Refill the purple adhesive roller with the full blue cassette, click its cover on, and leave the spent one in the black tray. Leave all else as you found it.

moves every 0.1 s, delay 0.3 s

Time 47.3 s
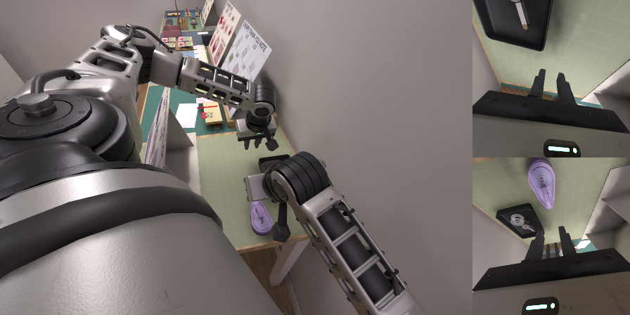C546 R518607319489585552402500479030e559587233 L514621370494595529402501479024e452539345 E553547

hold
hold
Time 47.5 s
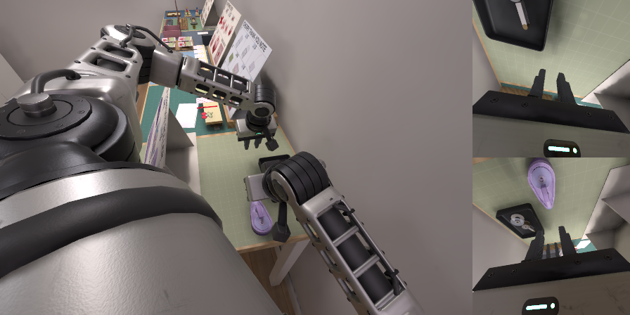C546 R518607319489585552402500479030e559587233 L514621370494595529402501479024e452539345 E553547

done
